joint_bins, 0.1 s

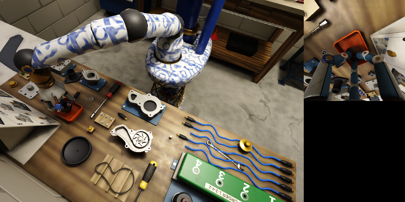R joints 1 60 -51 64 44 75 13, 597 -246 63, -1 0 -100, 51 -86 -1, 14, tips 0 -17 146, 12 7 145, -13 7 145. Torso joints 517. Base. Camera 753 231 671, -50 -22 -84, -47 88 5

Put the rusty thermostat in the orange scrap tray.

128 129 129 129 128 126 128 0 128 129 127 127 127 127 129 128 127 128 128 128 128
